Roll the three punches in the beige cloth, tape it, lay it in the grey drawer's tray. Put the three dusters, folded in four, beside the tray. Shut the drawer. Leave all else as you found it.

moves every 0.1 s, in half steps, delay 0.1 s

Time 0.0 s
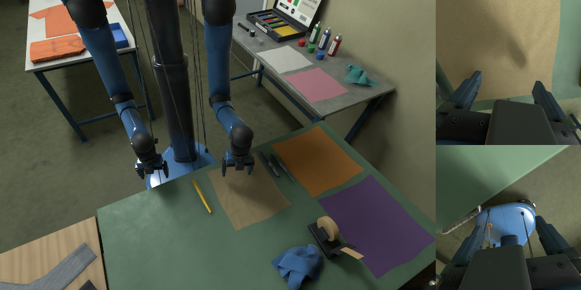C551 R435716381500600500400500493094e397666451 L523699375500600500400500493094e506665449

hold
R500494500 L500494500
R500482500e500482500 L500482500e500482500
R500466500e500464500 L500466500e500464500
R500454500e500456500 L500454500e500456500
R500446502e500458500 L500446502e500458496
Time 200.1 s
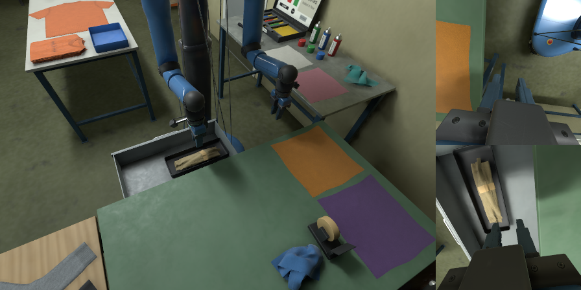C551 R485691410500600500542500409030e449645480 L578690453500600500458500591031e547645525

B499558501
B499557501
B500555500
B500551500
B500546500
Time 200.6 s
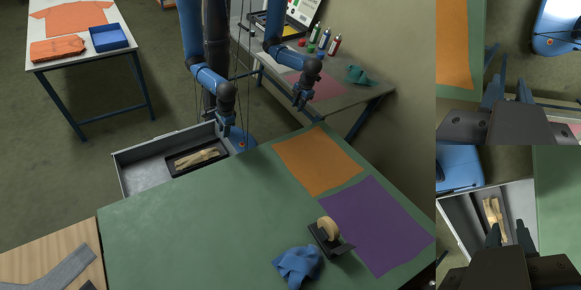C551 R514690423500600500542500409030e477645493 L607690466500600500458500591031e575645538

B500540501
B500534500
B500526500
B500518500
B500510501
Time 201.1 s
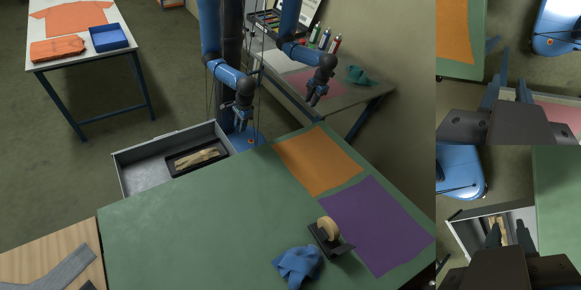C551 R531690432500600500542500409030e496645502 L624691475500600500458500591031e594645547

B501503500
B505500500
B510499500
B516500500
B521501499
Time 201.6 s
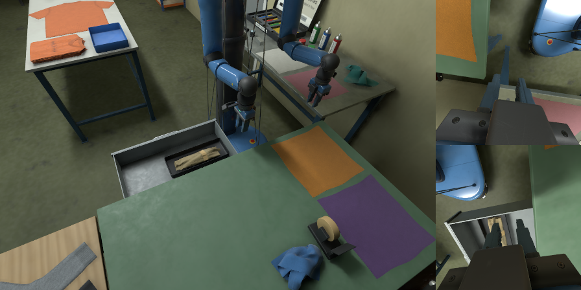C551 R533690430500600500542500409030e499645501 L625690473500600500458500591031e597645546

B526501499
B530501500
B533500500
B535500500
B536499499
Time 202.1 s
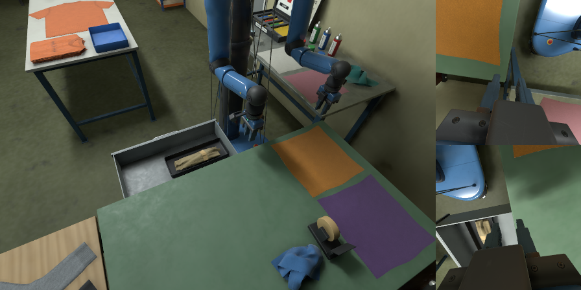C551 R540691415500600500542500409030e506645488 L633690458500600500458500591031e603645533

B537500499
B537500500
B536500500
B534500500
B532500499
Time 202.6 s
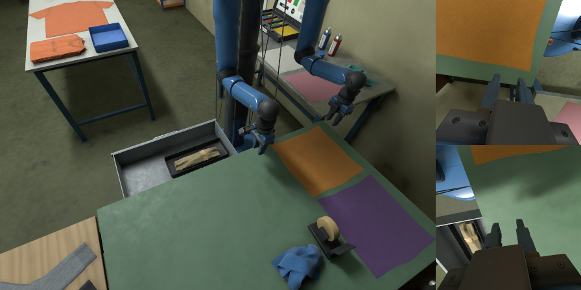C551 R548691397500600500542500409030e514645470 L641691439500600500458500591031e612645515

B528500499
B524500500
B519500500
B514500500
B508500500
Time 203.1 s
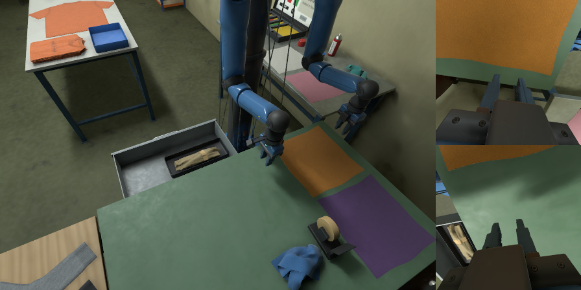C551 R554691384500600501542500409030e520645457 L647691427500600500458500591031e618645501

hold
hold
hold
hold
hold
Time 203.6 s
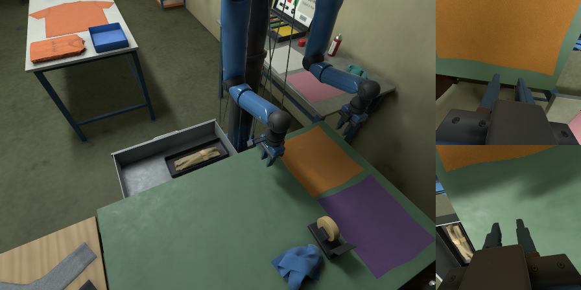C551 R554690384500600500542500409030e521645455 L647690427500600500458500591031e619645499

hold
R516506501 L501508496
R532514505 L502514494
R550522508500498500500 L504520489500498500500
R566526510 L504528487
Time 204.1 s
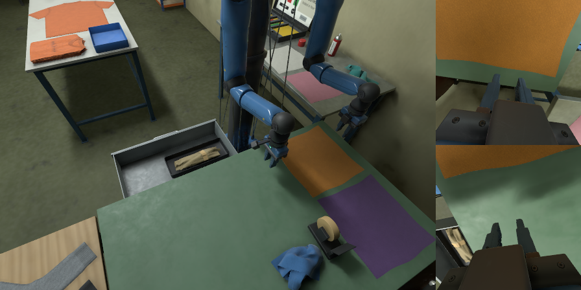C551 R559693384500600500542500409030e522645454 L648693425500600500458500591031e619645499

R573530510500498500500 L505532485500498500500
R573532508500498500503 L505532485500498500500
R571532509500498500500 L506530483500498500500
R569528509499498497500 L505530485498496499500
R556522508499498497500 L502524488
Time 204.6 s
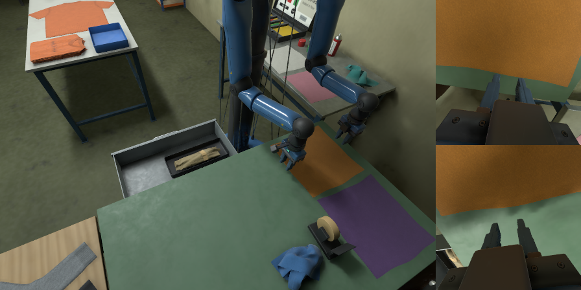C551 R579701386499600500544501410033e528644449 L649701421500600501456499590031e620645495

R540518507 L501518492
R520518505500498500500 L501518496
R506520502 L500522500
R500524500 L500522500
R498522499 L500520500
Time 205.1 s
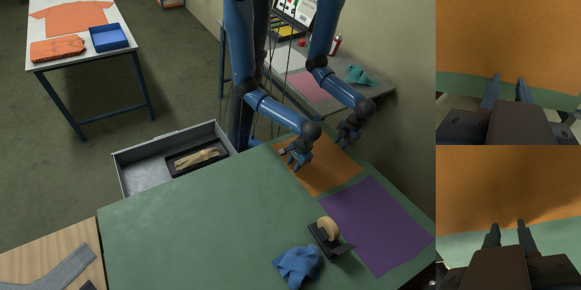C551 R586707387499600500545500411033e532643446 L649707419500600500455500589031e621645494

R498512499 L500512500
R500504500
hold
L500500500
hold
R500500500 L500502500
R500502500 L500502500
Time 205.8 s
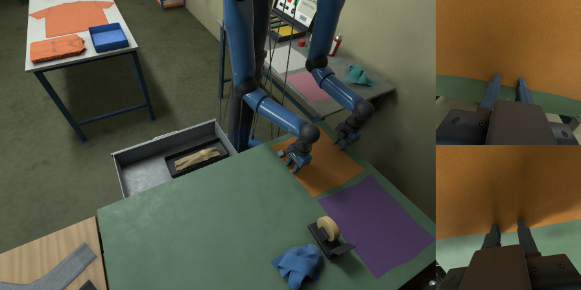C551 R586710387500600500545500411033e532643446 L649710419500600500455500589031e621645494

R500504500 L500504500
R499504502500500500497
R500504500500500500509 L500504500
R500504500500500500492 L500504500500500500495
hold
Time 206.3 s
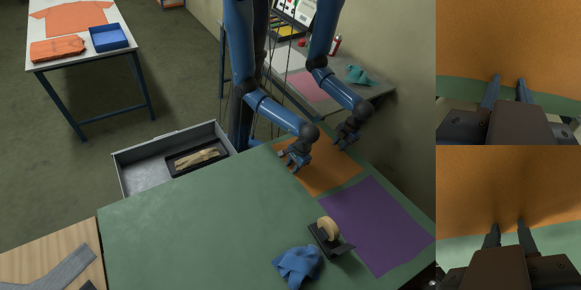C551 R586710387500600500545500411033e532643446 L649710419500600500455500589031e621645494

hold
hold
hold
hold
R500504500500500500496 L500506500502500501495
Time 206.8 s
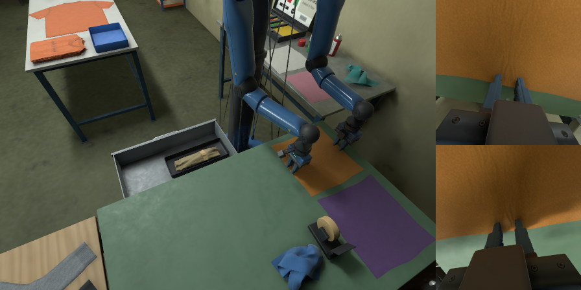C551 R586710387500600500545500411025e532643446 L649710419500600500455500589026e621645494

hold
R500506500500500500494 L500504500500500500494
hold
R498504499502500501495 L500504500500500500494
hold
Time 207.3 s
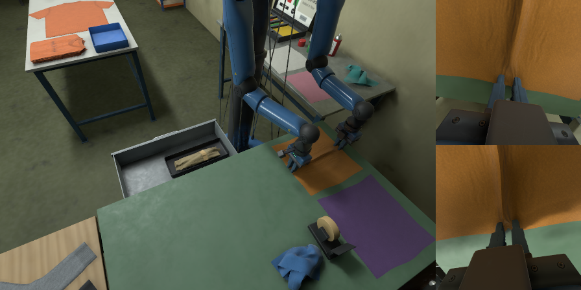C551 R586710387500600500545500411016e532643446 L649710419500600500455500589016e621645493

R500504500500500500500
hold
hold
R500504500500500500495 L499506502500500500495
R500504500500500500495 L499506502500500500495
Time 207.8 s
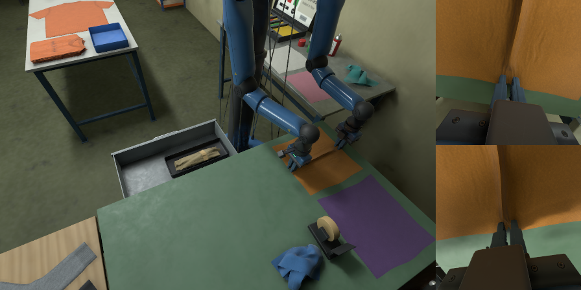C551 R586710387500600500545500411011e532643446 L649710419500600500455500589011e621645493

R498504499500500500495 L501504503502500501495
hold
L500506500500500500500
hold
hold
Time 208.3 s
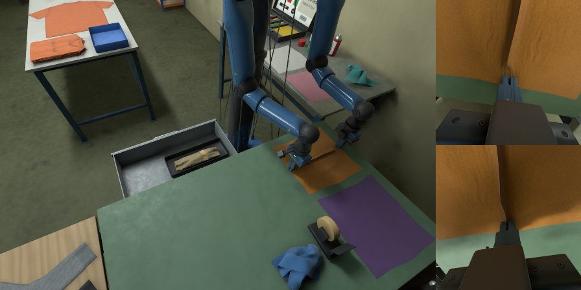C551 R586710387500600500545500411002e532643446 L649710419500600500455500589000e621645493

hold
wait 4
L500498500
L499496502
L500490500
L500484500500500500519
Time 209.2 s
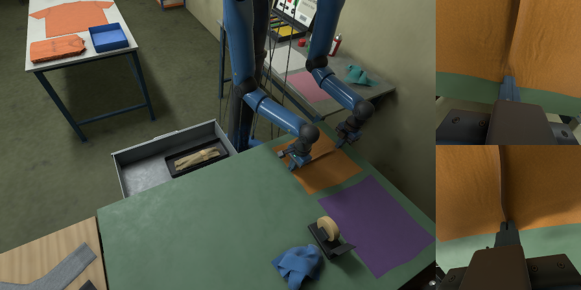C551 R586710387500600500545500411002e532643446 L649710419500600500455500589000e621645494

L497482497
L496484494500500500536
L494488492
L496494492
L497498495
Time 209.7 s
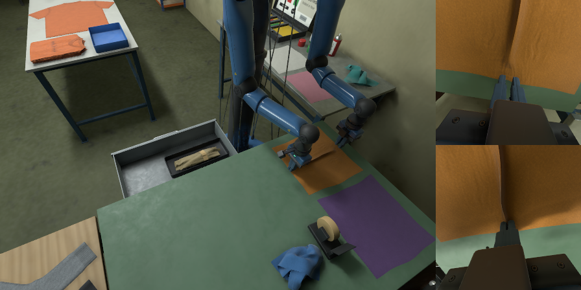C551 R586710387500600500545500411002e532643446 L648706418500600500455500589019e621645493

hold
hold
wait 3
L498506499500500500503
L498510499500500500504
L496512499
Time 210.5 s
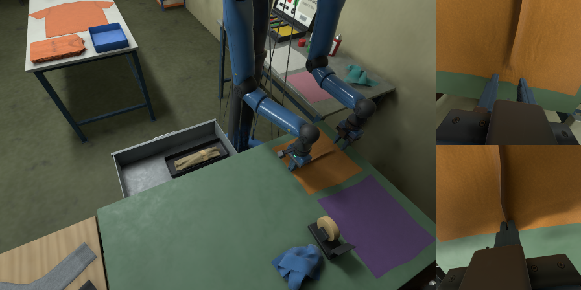C551 R586710387500600500545500411002e532643446 L648706418500600500455500589036e621645493

L496514499500500500505
L498514499
L498512499
hold
hold
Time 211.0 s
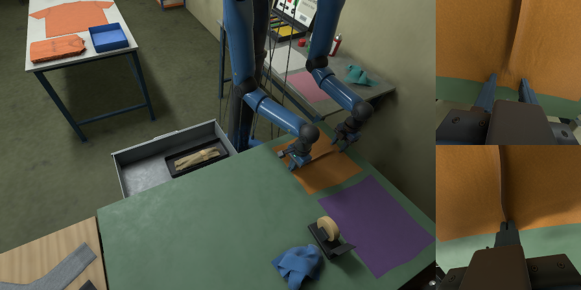C551 R586710387500600500545500411002e532643446 L647710418500600500455500589042e621645493

hold
L500502500
hold
L500504500
hold
L501502498
L501504498
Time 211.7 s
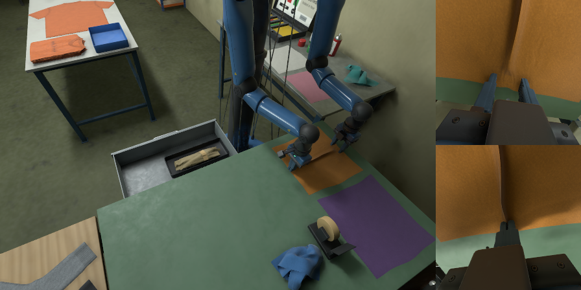C551 R586710387500600500545500411002e532643446 L647710418500600500455500589042e621645493

L500504500
L500506500
L500506500500500500494
hold
L500504500500500500494
hold
L500506500
hold
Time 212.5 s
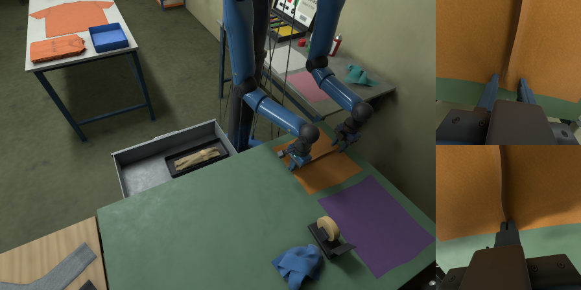C551 R586710387500600500545500411002e532643446 L647710417500600500455500589036e621645492

L500506500500500500495
hold
L500506500500500500495
hold
L500504500
hold
L499506502500500500494
hold
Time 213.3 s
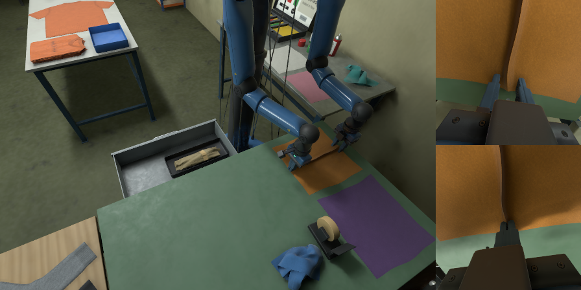C551 R586710387500600500545500411002e532643446 L647710417500600500455500589031e621645492

hold
hold
L500506500502500501496
hold
hold
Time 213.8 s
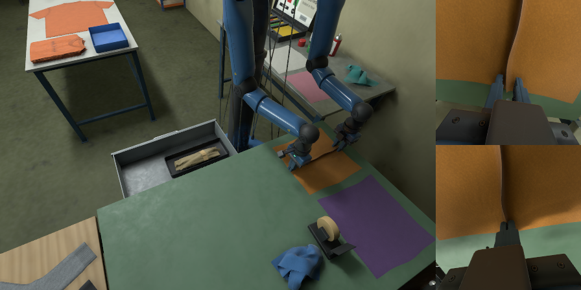C551 R586710387500600500545500411002e532643446 L647710417500600500455500589021e621644492

hold
L499506502499500502494
hold
L499506502500500500500
hold
L500506500502500501495
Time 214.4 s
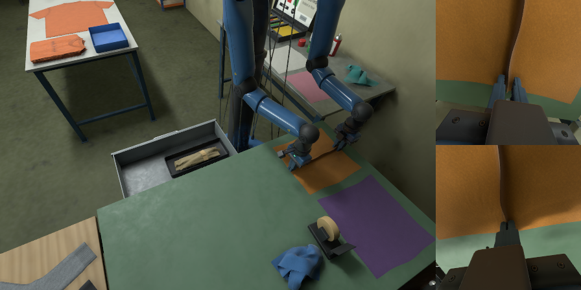C551 R586710387500600500545500411002e532643446 L647710417500600500455500589016e621645493

hold
L499506502500500500500
hold
hold
hold
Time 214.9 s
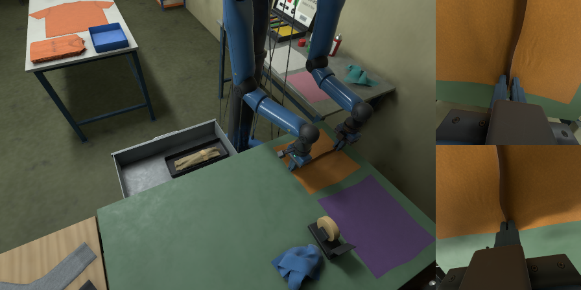C551 R586710387500600500545500411002e532643446 L647710417500600500455500589011e621645493

L499506502502500501494
L499506502502500501494
L499506502500500500494
hold
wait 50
R500492500 L499492502
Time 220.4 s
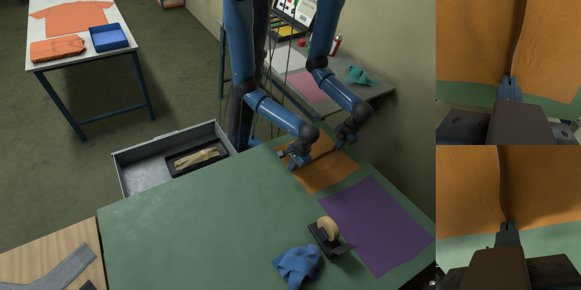C551 R586710387500600500545500411002e532643446 L647710417500600500455501589003e621645493

R498476499498502499500 L499476502500500500500
R498458499 L503458499496500499500
R497444501496500499500 L502444501496502499500
R497438501496500499500 L501438503496502499500
R497438501494502498500 L500438500496502499500
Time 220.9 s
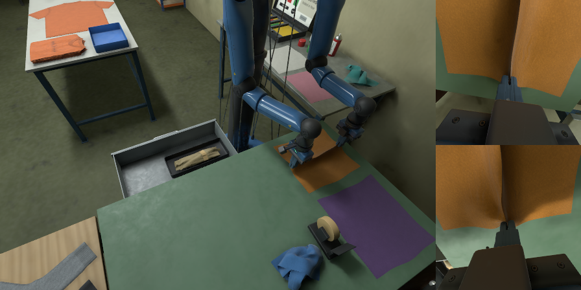C551 R586702387501600498545498411002e531644447 L648702417501600498456502590003e620645494

R496440501492506497500 L499440491494504498500
R491444501491508497500 L499442483491508497500
R487446502487512496500 L498444476487512496500
R484446505485516495500 L496446469485516495500
R481446506483518494500 L494446466484518492500
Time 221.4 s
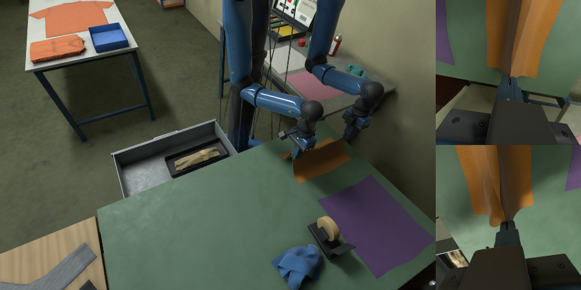C551 R584685388504599489539489408002e528645451 L647686414503599490461511592003e620645494

R482446504483518494500 L494446466484516492500
R482446504483516494500 L494446466483516494500
R480450502485516495500 L495450465485518495500
R477470499491518497500 L486470459489518496500
R475490492496516501500 L477490454494516500500
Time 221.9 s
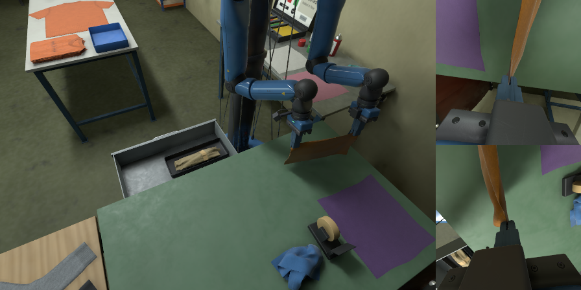C551 R579671389506596473523473407002e523646457 L646671405506596474478527594003e621644491

R482500492497510501500 L483500469497510501500
L494500487
L498500499
R501500503
hold
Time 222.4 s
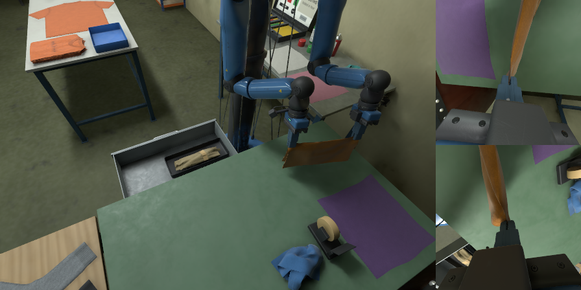C551 R575670388504595471515470406002e522646458 L642670398504596471485529594003e621643487

hold
hold
hold
hold
hold
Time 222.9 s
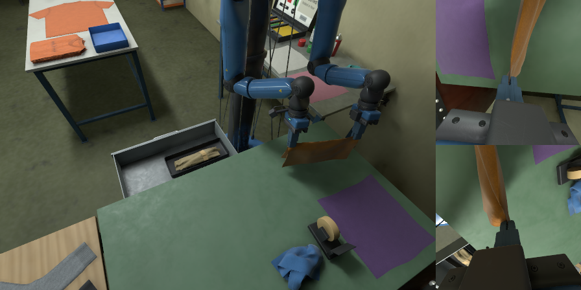C551 R575670388504595471515470406002e522646458 L642670398504596471485530594003e621644487

hold
hold
hold
hold
hold
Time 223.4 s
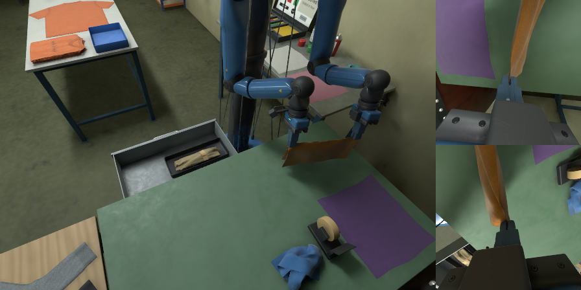C551 R575670388504595471515470406002e522646458 L642670399504596471485530594003e621644487

hold
hold
hold
hold
hold
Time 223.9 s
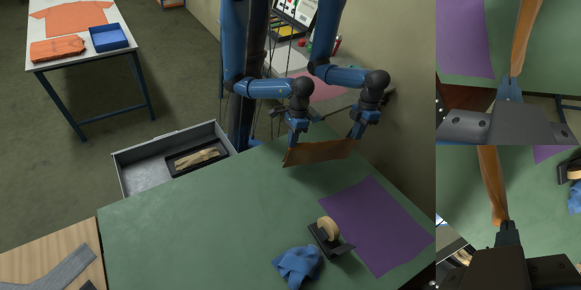C551 R575670388504595471515470406002e522646458 L642670399504596471485530594003e621644487

hold
hold
hold
hold
hold
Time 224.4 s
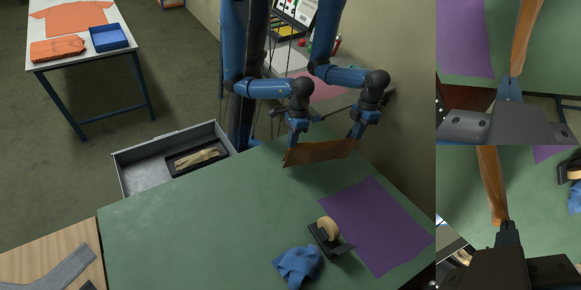C551 R575670388504595471515470406002e522646458 L642670399504596471485530594003e621644487

hold
hold
hold
hold
hold
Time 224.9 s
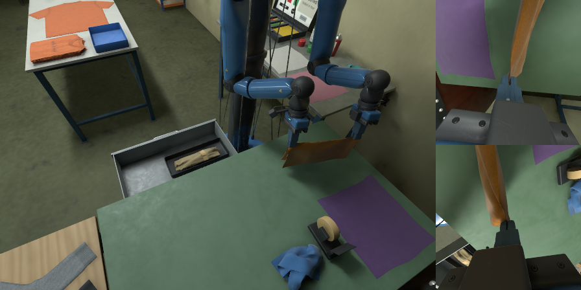C551 R575670388504595471515470406002e522646458 L642670399504596471485530594003e621644487

hold
hold
R494500498500504500500 L495500490500504500500
R487500496500508500500 L488500479500508500500
R479502493498512499500 L482502466498510499500
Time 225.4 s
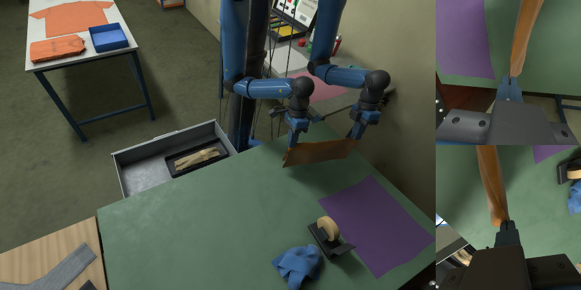C551 R575670388504595471514470406002e522646458 L642670398503596471486530595003e621643487

R475504492498514499500 L477502456498514499500
R473504491498514499500 L474502453498516499500
R472502490497516501500 L473502455498516499500
R472502490497516501500 L475504456497514501500
R473504493498516499500 L474502453497514501500
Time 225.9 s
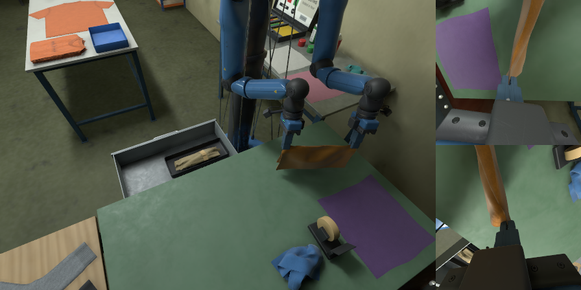C551 R568670385500595469502469405002e520646459 L636671387500595469498531595003e621641479

R473504493498516499500 L474502453498516499500
R472502490497516501500 L475502456498516499500
R472502490497516501500 L473504455497516501500
R472502490498516499500 L474502453497516501500
R473502491500514500500 L476502454498516499500
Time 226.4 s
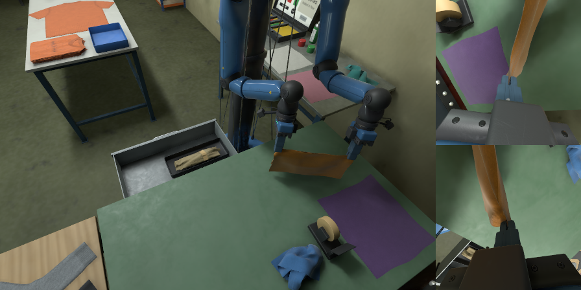C551 R560671383495594467488467406002e518646461 L628672374495595468512532594003e621637469

R473504493499514502500 L474502458498514499500
R478508497497514501500 L480506466496512501500
R484512505496512501500 L486512478496510501500
R494520519496508501500 L496522505496506501500
R502530532495502503500 L506528527493502502500
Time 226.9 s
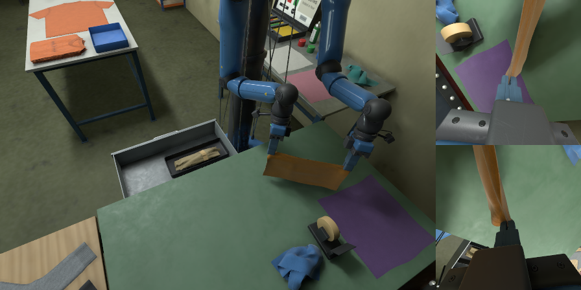C551 R554673382491594467476465409002e517646463 L622674364491594467524534591003e620633461

R508534539492500504500 L512532538491500501500
R509534541490500503500 L514532539491500501500
R508534539490500503500 L514532539491498501500
R507534536490500503500 L512532538489498502500
R507532536490500503500 L513534536489500502500
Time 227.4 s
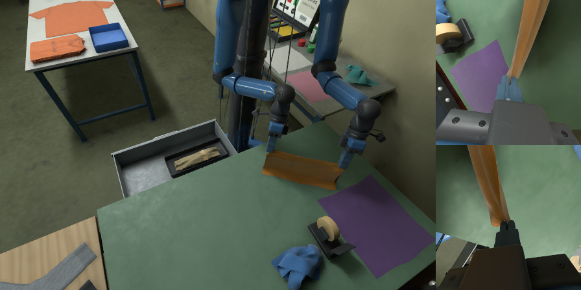C551 R556682391488591460476458413002e509645471 L624682372488591461524541588003e620639474

R508534539490500503500 L512534538489500502500
R508534539490500503500 L512532538489498502500
R508534539490500503500 L514534539489498502500
R508534539489498502500 L512532538489498501500
R509534537489500502500 L512532538489498501500
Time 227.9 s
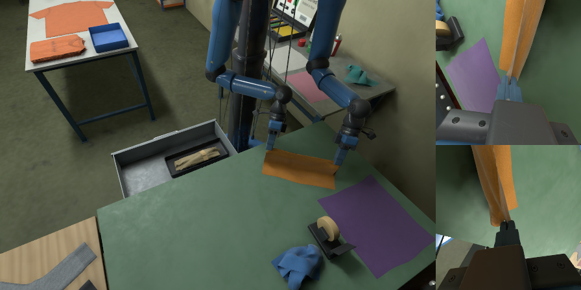C551 R559691401486586451477449417002e500643473 L627692382485586452523550583003e619644489

R507536536490500503500 L513534536489500502500
R507536536490500503500 L513534536489500502500
R508534539490500505500 L512534538489498502500
R508534539490500505500 L512532538489498502500
R508534539490500503500 L512532538489498502500
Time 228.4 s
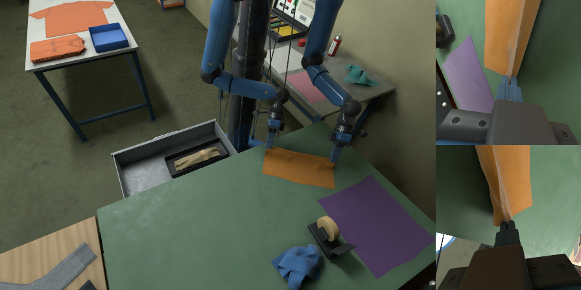C551 R562700410484580442479440423002e496643469 L629701392483581443521559578003e617646501

R509532537490500503500 L512530538489500501500
R506524532492500504500 L511524531489500501500
R502516524495500503500 L509516522
R500508513 L506508513496498501500
hold
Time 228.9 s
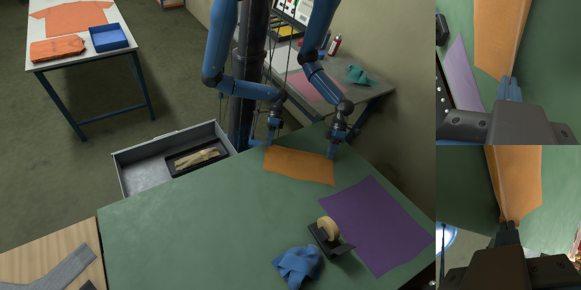C551 R564707419482575436480433428002e497643463 L632708400482575437520566573003e615646510

L502498501
hold
R499500502
R502498501 L501496503
R502496501499500502512 L499494502500500500511
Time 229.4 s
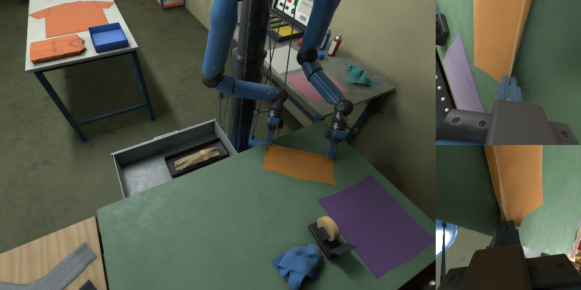C551 R564708419483575436480433428002e497643463 L632708401482574436519567572003e614646511

hold
hold
L500498500
hold
hold
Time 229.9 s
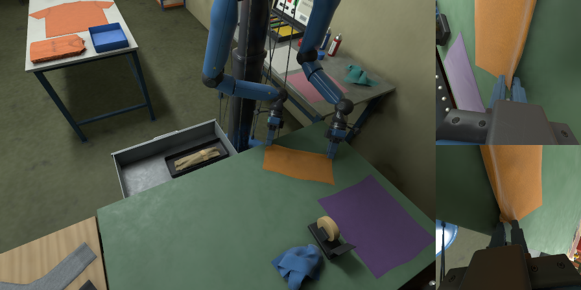C551 R564707419482574436481433428014e498643463 L632707401482574436519567572014e614646511

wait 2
L499500502
R503498505 L502498511
R503496510 L504496520
R501498509 L503496516
hold
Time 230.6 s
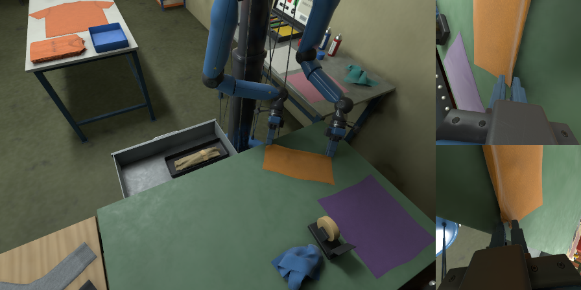C551 R565707420482574435481433428014e498644463 L632707404482574436519567572014e613646513

R500500500
hold
hold
hold
R500498506507502498500 L503498505507500498500
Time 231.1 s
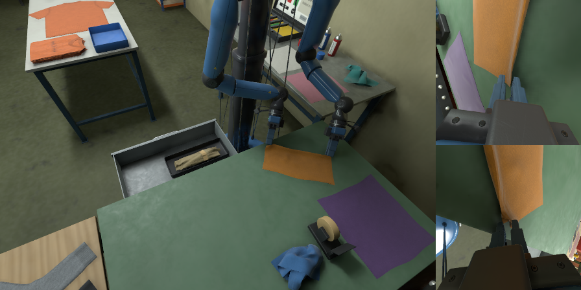C551 R565707421482574436481433428014e498644462 L632707404482574436519567572014e613646513

R499496515515502494500 L505498510515500494500
R499494521522500493500 L508496513522500493500
R501492523526498492500 L508492513528498493500
R501484511530496493500 L507482511530496493500
R499474497530494493500 L503474510530494493500
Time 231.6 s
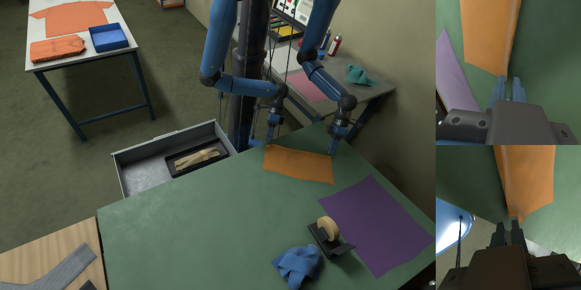C551 R565705425486585450478448417014e495643464 L634705407487586450522551583014e614646511

R499468491530494493500 L502470507530494493500
R498468489530494493505 L500468506530492493504
R499472483527490494500 L498472506527490494500
R504478476522486497509 L496476507525486496509
R508486465517478499500 L489486509520480498500
